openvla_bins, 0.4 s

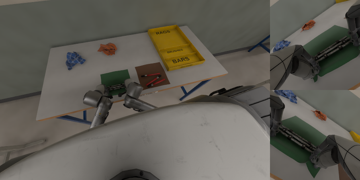R -59 -7 722, -8 43 90, -24 -88 40, 0, tips 19 54 132, 26 59 137, 5 41 129, -11 51 131. L -220 30 705, 6 40 91, 24 88 -41, 0, tips 19 -52 132, 26 -57 136, 6 -48 131, -11 -51 132. Base. Camera 1463, 0 -44 -90

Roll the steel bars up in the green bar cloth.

128 125 122 128 128 128 0 128 128 128 128 128 128 128 128 128 128 128 128 128 124 122 128 128 128 0 127 127 127 128 128 128 128 128 128 128 128 128 128 128 128
